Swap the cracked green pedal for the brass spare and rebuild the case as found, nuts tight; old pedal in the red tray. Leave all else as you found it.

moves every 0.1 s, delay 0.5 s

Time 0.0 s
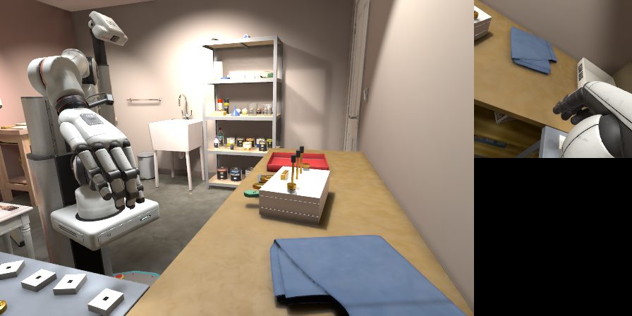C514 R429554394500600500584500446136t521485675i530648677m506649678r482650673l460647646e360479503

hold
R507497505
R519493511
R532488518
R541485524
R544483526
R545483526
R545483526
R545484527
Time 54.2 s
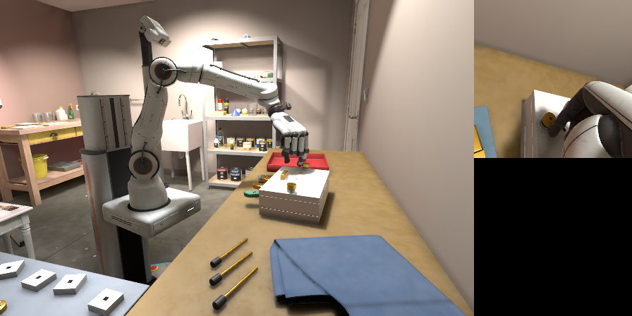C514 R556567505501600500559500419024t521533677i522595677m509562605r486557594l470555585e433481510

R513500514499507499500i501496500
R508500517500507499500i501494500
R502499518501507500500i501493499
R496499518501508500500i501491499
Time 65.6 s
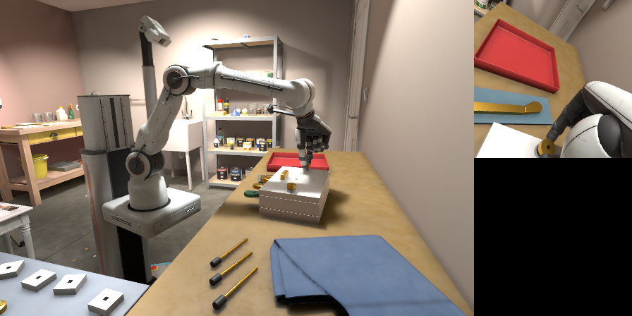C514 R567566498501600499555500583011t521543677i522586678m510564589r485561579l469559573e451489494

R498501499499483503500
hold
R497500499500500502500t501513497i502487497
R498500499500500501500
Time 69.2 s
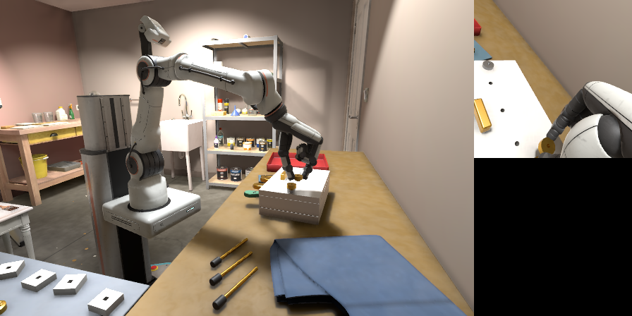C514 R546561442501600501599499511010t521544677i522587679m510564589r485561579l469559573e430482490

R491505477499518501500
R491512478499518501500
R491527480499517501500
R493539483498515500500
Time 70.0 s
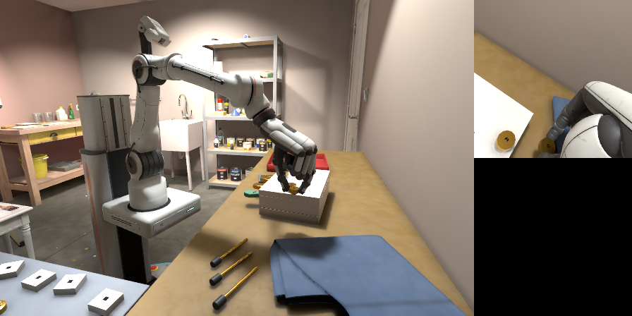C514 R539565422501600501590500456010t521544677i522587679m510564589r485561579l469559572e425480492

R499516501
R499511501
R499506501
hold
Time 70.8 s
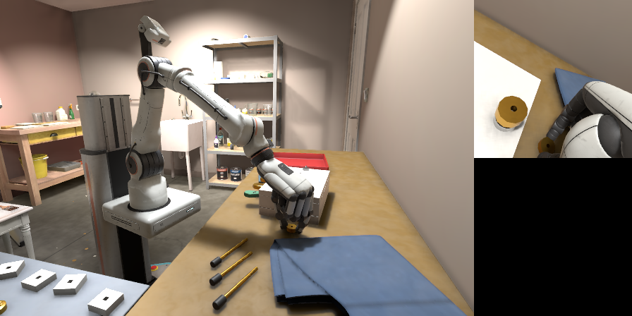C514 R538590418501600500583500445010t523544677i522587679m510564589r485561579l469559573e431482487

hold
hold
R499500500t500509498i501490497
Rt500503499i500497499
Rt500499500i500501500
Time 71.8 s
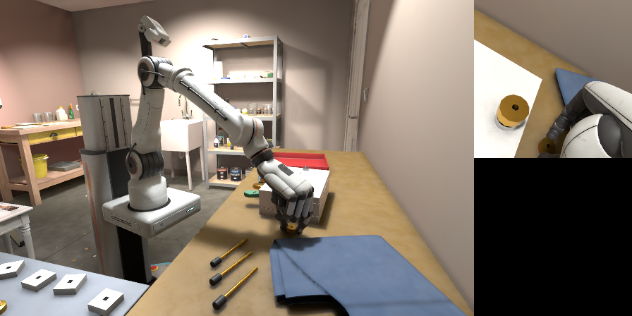C514 R538590418501600500583499445012t522543677i522588679m510564589r485561579l469559572e431483487

Rt499494500i499512500m499499507r500497508l500498504
Ri499509499m499498511r500499506l501498508
Rt500501500r500500504
Rm500501505r500500503l501499506
Rt500505499i500497500m500500504r500500506
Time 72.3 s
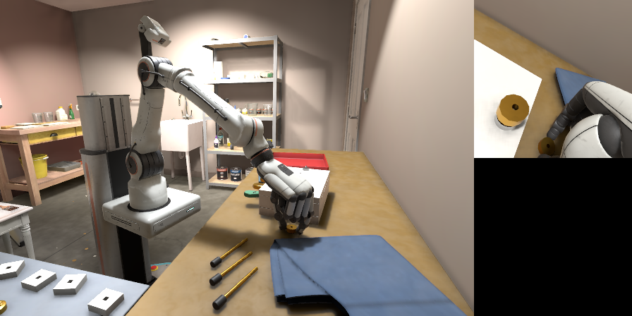C514 R538591418501600500583499445016t523540677i522591678m510564590r486560580l469559573e431483487

Rt500509498i501491499m500499500r500500502l501500499
Rt501513497i502486498m500500495r500501496l501501496
Rm500500495r500500496
R499497501t499492501i499504501m500500504r500500504l500500503
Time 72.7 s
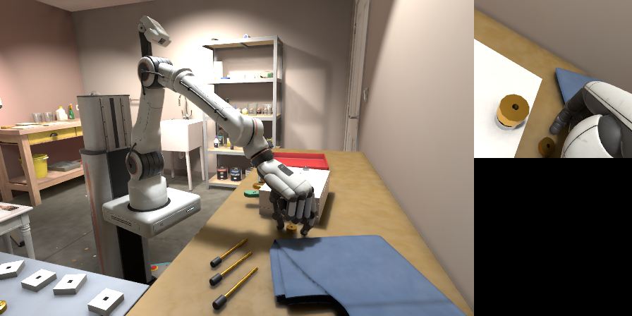C514 R538591418501600500583499445027t522534677i521603678m509562601r486558588l469556581e432483487

R499486501t499493502i499505502m500500506r500499505l500499504
R499472501500501500500t499493501m500500503r500500502l500500501
R499458501500502500500t500496501i499500501m500501502r500500502l500500501
R499450503500504501500
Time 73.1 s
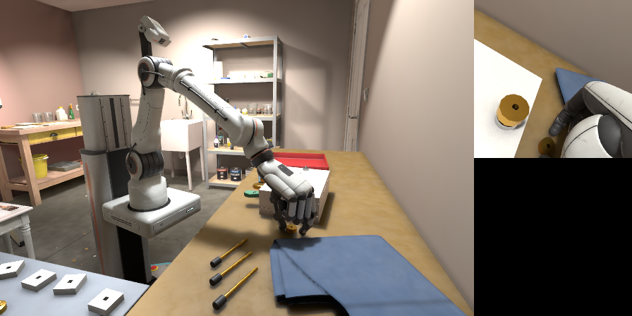C514 R538591418501600500583499445015t522542675i522596677m509561601r486558590l470556582e432483487

R500449506500509501500
R500454509500514500500
R501465511500517500500l501500500
R501479512500518501500
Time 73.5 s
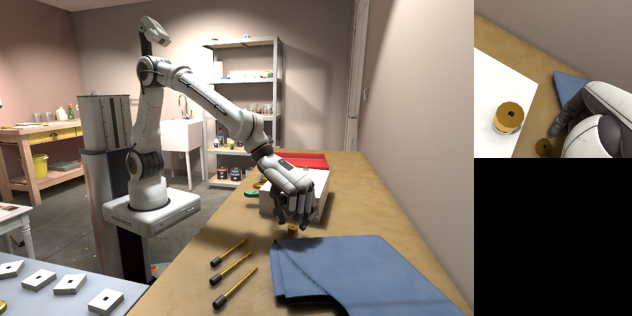C514 R538585418501600500583499444021t521538676i522598678m509561604r486557592l470555584e430482489

R502490512500519501500
R501496512500519501500
R501499512500519501500
R501500513500519501500
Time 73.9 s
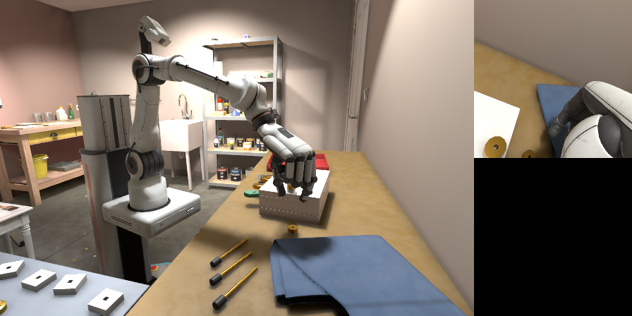C514 R538564420501600500575499434024t521535677i521599679m509562605r486557594l469556585e424480494

R501501513500519501500
R501501513500519501500
R501500512500519501500
R501501512500519501500
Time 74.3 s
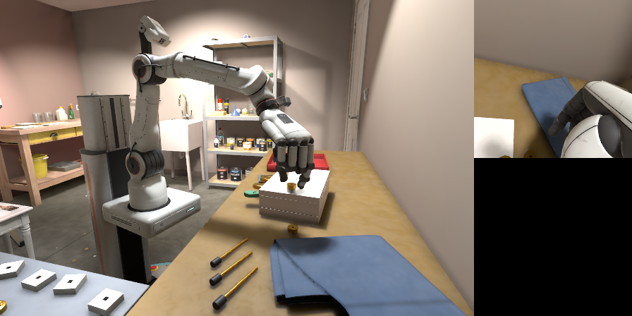C514 R539558425501600500554499416025t521535677i521598679m509562605r486557594l470556585e424479497

R501501513500519501500
R501501513500519501500
R501501512501519501500
R501501512501519501500
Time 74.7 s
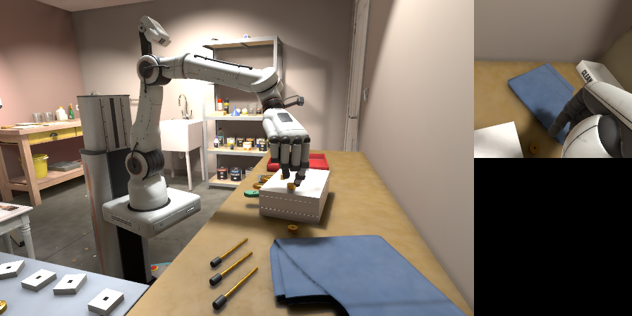C514 R539558431501600500527499404025t521535677i521598679m509562605r486557594l470556585e429480497

R501503512500517501500
R500506510500515501500
R500513506501509501500
R499518502501504501500
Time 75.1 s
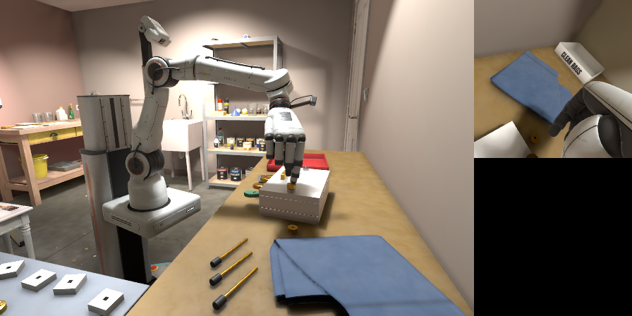C514 R540558436501600499498499400025t521535677i521598679m509562605r486557594l470556585e436482497

R498518500
R498514500
R499508500
hold
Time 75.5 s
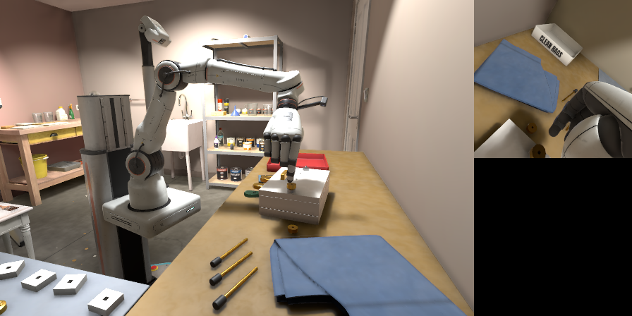C514 R541559441501600499472499404025t521535677i521598679m509562605r486557594l470556585e444486497

hold
hold
R498499500
Rt500503500i500495499
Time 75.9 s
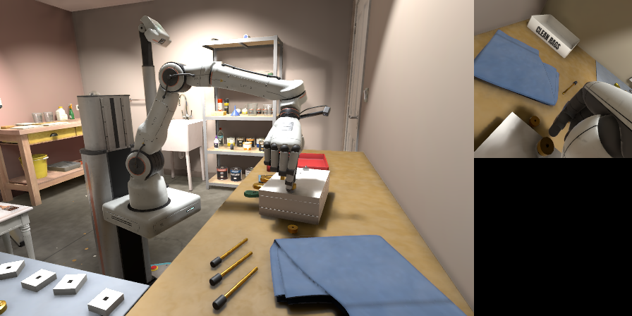C514 R541567442500600500469500405025t521535677i521598679m509562605r486557594l470556585e447487496

Rt500505500i500493499
Rt500505500
Rt500505500i500495500
Rt500504500i500496500
Rt500504500i500496500
Rt500504500i500501500
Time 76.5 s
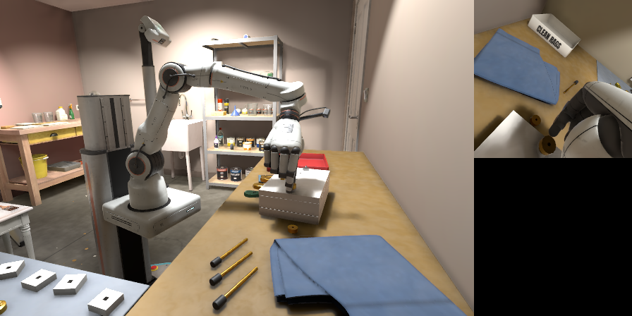C514 R541568442500600500469500405024t521535677i521598678m509562605r486557594l470556585e447487496

Rt500504500i500501500
Rt500501500i500498500
Rt500506498i501490498m500500498r500500498l500500499
Rt501510497i502486497m500499495r500500496l501500496
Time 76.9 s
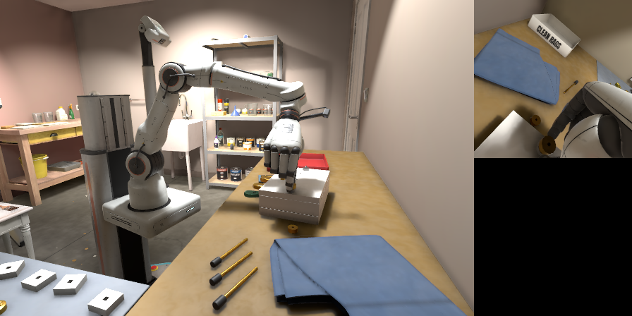C514 R541568442500600500469500405014t521541677i522591678m509562605r486557594l470556585e447487496

Rr500500496
R499499500500497499500t501511497i502487496m500500495r500500496l501501496
R499499500500480499500t501514496i502485495m500500495r500500496l501501496
R499499500500463500500t501515496i502484495r500500496
R499498500500455500500t502516496i503483495m500500496r500501496l500501497
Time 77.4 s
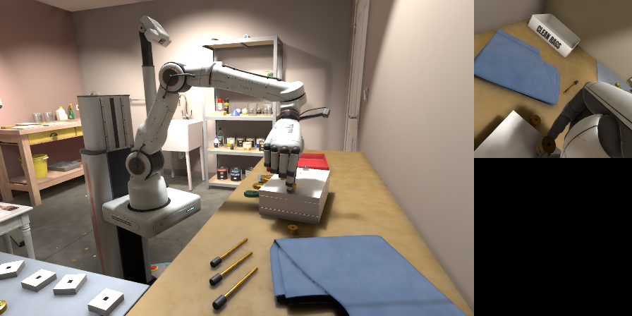C514 R541568442500600500469500405010t521545676i522590678m509562604r486557593l470556584e447487496

R500498500501455499500t502519495i503480494m500500496r499501496l500501497
R500499501501459498500t502521494i504478493m500500496r499501496l500501497
R500499502501464498500t502523492i504475491m500500496r499501496l500501497
R500499502501467498500t503523492m500501496
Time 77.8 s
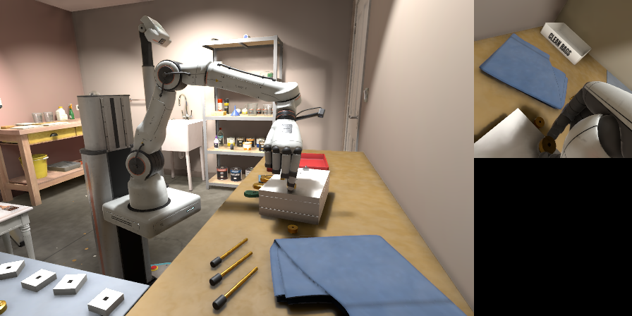C514 R541568441500600500489500401009t521545676i522589678m509562598r486557588l471557578e443485497

R500499502501472498500r500502498l500501498
R499499502500476498500m500502498
R500499502501477499500
R500499502501481499500r499502499
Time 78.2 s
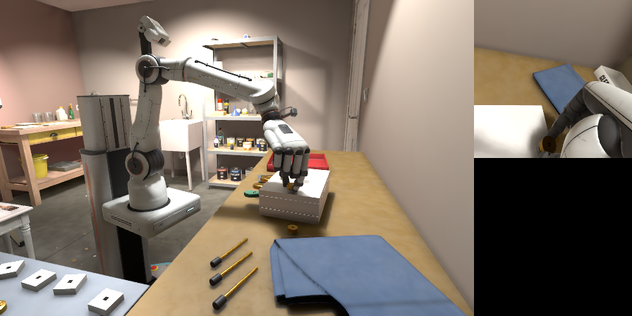C514 R541568441499600500550501414008t521547676i522590678m509562593r486558583l470558575e427480499

R500499502501490499500
R499499502501497499500
hold
hold
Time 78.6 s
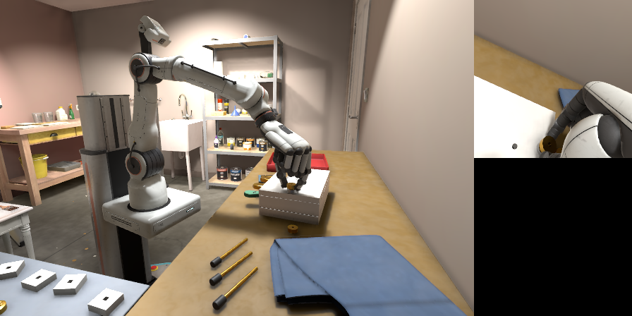C514 R541568441499600499581500442009t520547676i522590678m509564589r486559580l469559572e421479499

R499499500500500500500
hold
hold
hold
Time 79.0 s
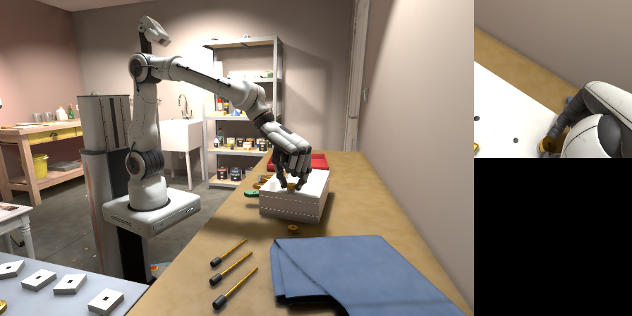C514 R541568441500600499588499453009t521546676i522589678m509564589r485561580l469559572e420478498

R499499500
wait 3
Rt502518495i503480494
Rt501507498i501492498r501500500l499500500
Rt500499500i500501500
Rt500499500
Rt500499500i500502500
Rt500498500i500502500
Rt500494500i500505500m500499502r499499501l501499501
Rt500490500i500508500m500498507r499499502l501500502
Ri500506500m500499505r500497509l502498508
Rm499498511r500500507l501498505
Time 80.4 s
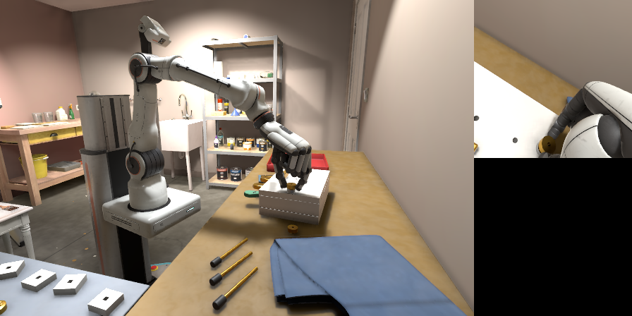C514 R541568441500600499588499453013t521544676i522591678m509564589r486561580l468559572e420478498

Rm499500509r500499504l502496506
Rm500500504r500500503l501499505
R499499502m500500503l501499505
R495499512500503500500m500500503r500500503l500500502
R491498523500507500500r500500503l500500502
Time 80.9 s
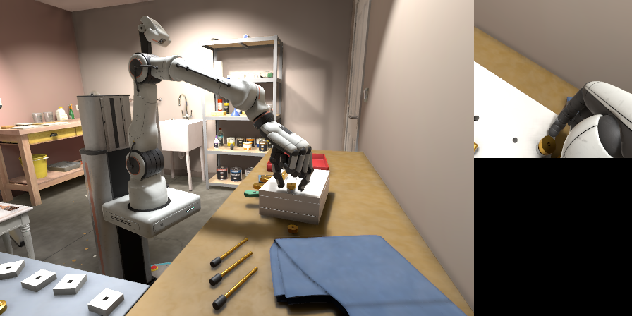C514 R541568441500600499588499453024t521535676i522599678m509563594r486559583l469558575e420479498

R490497525500508500500m500501502
R490498520500508500500r500499502
R487499513500508500500i500493499m500500501r500499502
R484499508500508500500i499492499
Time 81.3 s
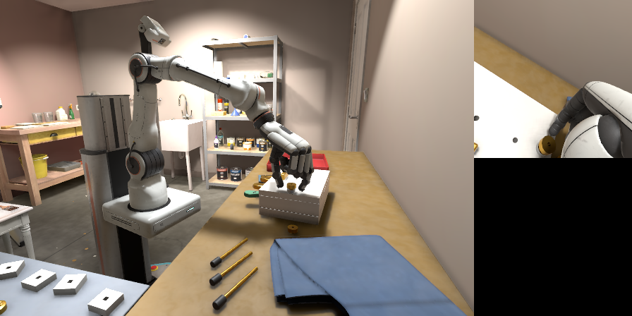C514 R541568441500600499588500453026t521534676i522600678m509562601r486558590l470555583e420478498

R483499502501508501500i499493499
R484500496501508501500
R488500491500508501500i500501500
R492499487500508501500i500502500
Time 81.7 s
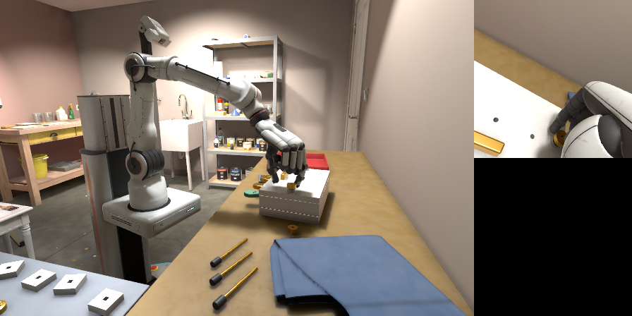C514 R538567450501600499583499444029t521534676i522605679m509562605r486558593l470555585e414478502

R499499485500508500500
R505499485500508500500i500501500
R511500488499508501500
R515500491499508500500i499504501
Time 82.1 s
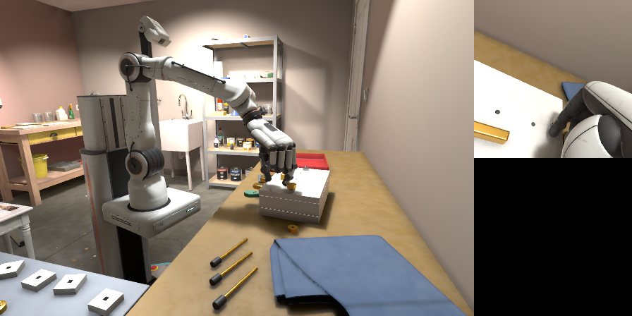C514 R531567452501600500575499434025t521533676i521597678m509562605r486557594l470555585e409477505

R518500497500507500500
R520499504500507500500i500504501
R518500511500507500500
R514500515499507500500
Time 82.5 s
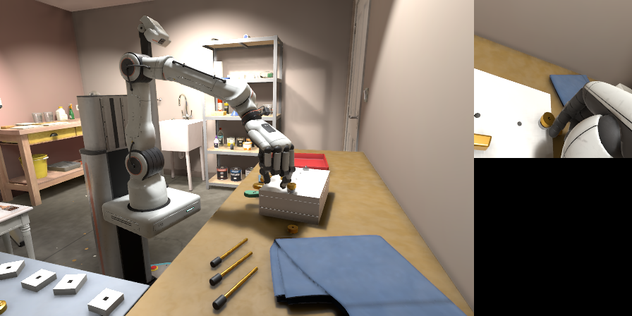C514 R530567446501600500567500425024t521534676i522596677m509562605r486557594l470555585e411477504

R509500518500508500500i501495499
R503500520500507500500i501491499
R496501519500507500500i501490498
R490500516500508500500i501489498
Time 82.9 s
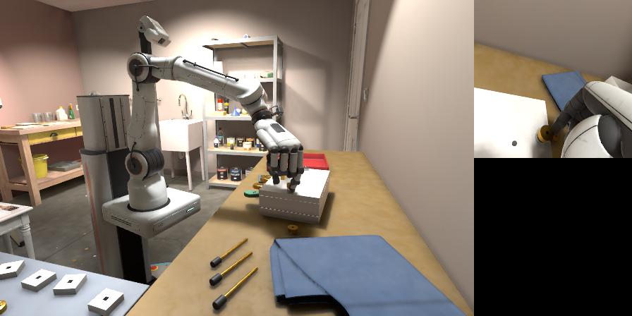C514 R537567444500600500557500418028t521534676i520603679m509562605r486557594l470555585e419478501

R486500510501508501500
R484499505501508501500
R485499499501508500500i499502501
R486500493500508500500i499503501
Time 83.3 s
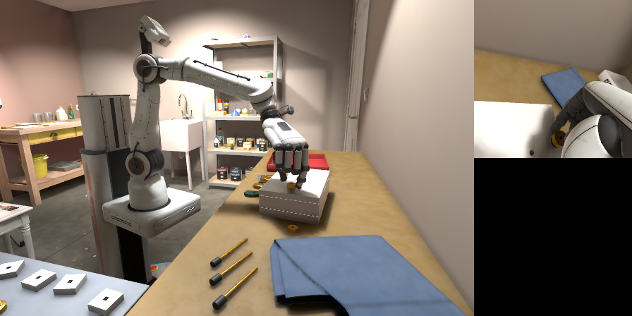C514 R542567450501600499547499412029t521533676i521606679m509562605r486557594l470555585e424479501

R491500488500508501500i499503501
R497499485500508501500
R503499484500508501500
R508500484500508500500
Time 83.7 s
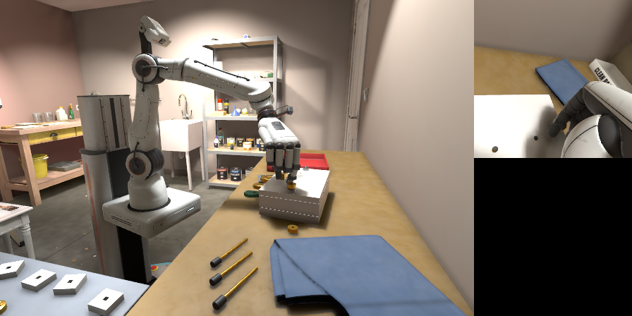C514 R537567455501600500536499407024t521533676i522595677m509562605r486557594l470555585e421478502

R513499488500507500500
R517499493500507500500i500502500
R520499500500507500500
R520500505500507500500
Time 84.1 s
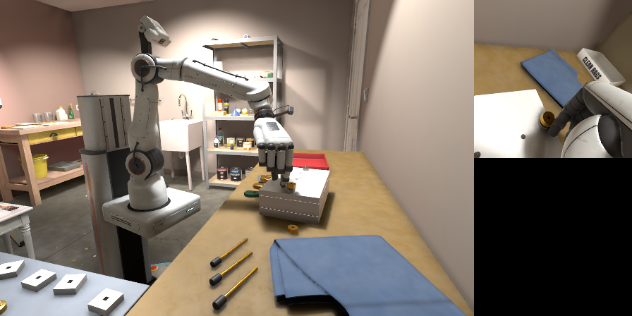C514 R534567451501600500524500403025t521534676i522598678m509562605r486557594l470555585e422479502

R516500511499507500500i501495499
R512500515500508500500i501493499
R506499518500508500500i501490499
R499500519500507500500i500488498
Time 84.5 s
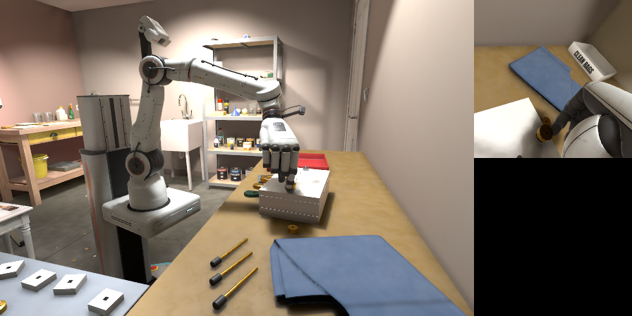C514 R538567445500600500512500401027t521534676i520602679m509562605r486557594l470555585e431481500

R493499517500508500500i499490498
R488500513501509500500
R486500507501508500500i499499500
R484499501501508500500i500503501
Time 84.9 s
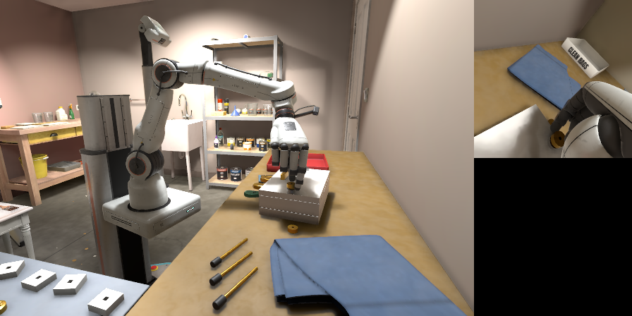C514 R546567448500600500500500400029t521534676i521606679m509562605r486557594l470555585e440484499

R481498496500508500500i500504501
R479499492500508501500
R485500484501508501500
R496499476501507500500
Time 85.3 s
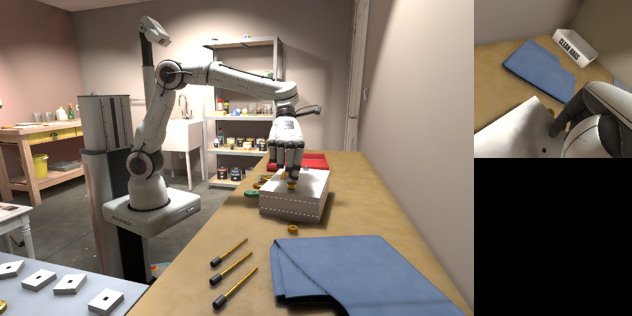C514 R544567455500600499488499401024t521533676i522595677m509562605r486557594l470555585e442484501

R508499473500505500500
R516498474
R513499483
R504499493
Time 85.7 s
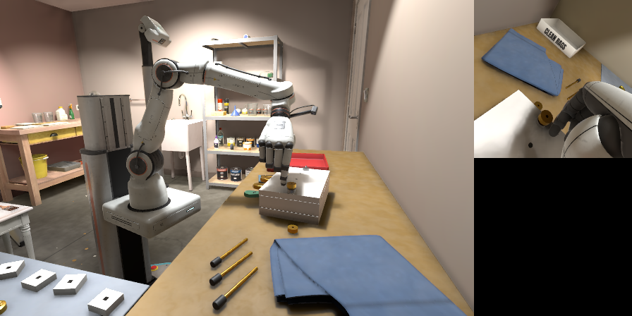C514 R537567454501600500476500403025t521534676i522598678m509562605r486557594l470555585e439483501

hold
hold
hold
hold
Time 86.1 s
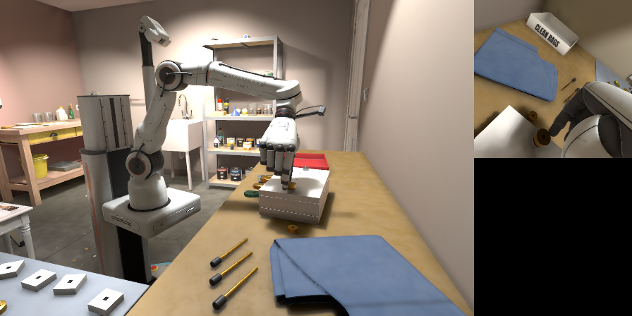C514 R540567443500600500469500405025t521534676i522598678m509562605r486557594l470555585e445486497

R509500508
R518500515
R519501516
R513500515
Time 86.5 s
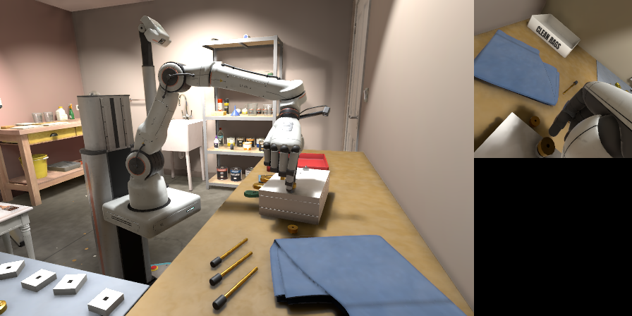C514 R541567441500600500469500405025t521534676i522598678m509562605r486557594l470555585e446487496

R507500517
R500500519501500500500i499493499
R492500519i499492499
R486500516
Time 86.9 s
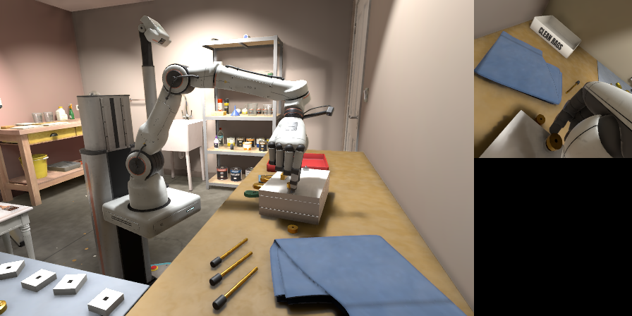C514 R546567445500600499469500405028t521534676i521603678m509562605r486557594l470555585e449488497

R483499509i498499500
R482499503i499501500
R483499496i500502500
R484499490
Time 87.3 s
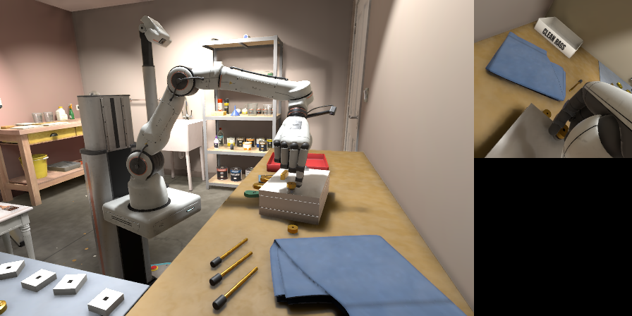C514 R549567452500600499470500405025t521534676i523598678m509562605r486557594l470555585e453490499

R489499485
R495499482i500503501
R502499483
R506499484i499503501
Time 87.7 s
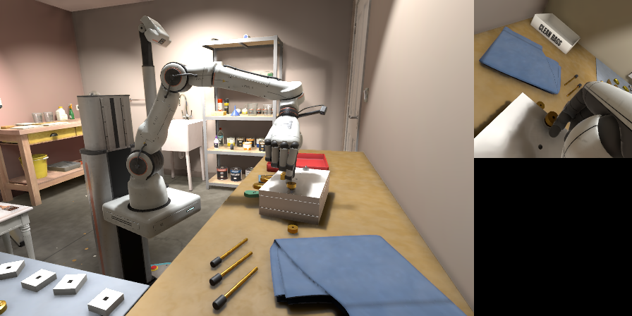C514 R542567455501600500469500405025t521534676i521597678m509562605r486557594l470555585e447487500

R507498482i500501500
R504499482
R500499488
Ri500499500
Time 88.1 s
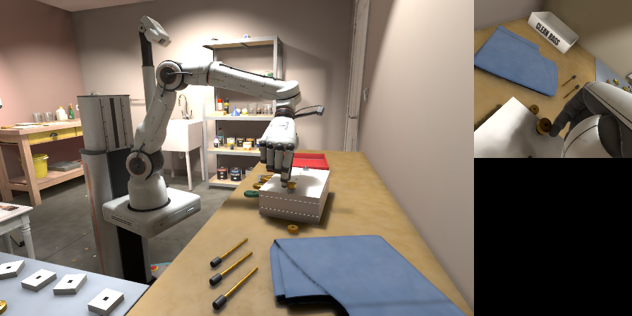C514 R539567449500600500469501405025t521534676i521598678m509562605r486557594l470555585e443485499

hold
hold
R498498500500517500500
R498498500500535500500
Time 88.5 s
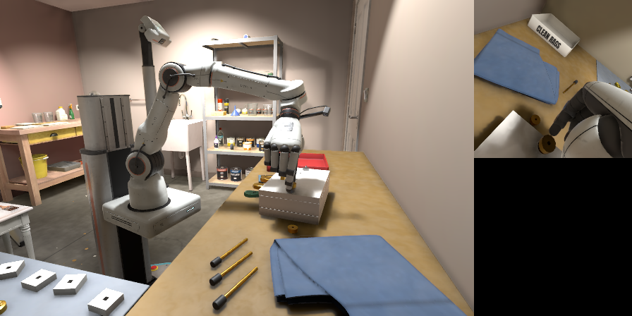C514 R541567442500600500469500405026t521534676i521600678m509562605r486557594l470555585e447487497

R500501501500540500500
R500501501500538501500
R499501501500525501500
R499501501501509500500
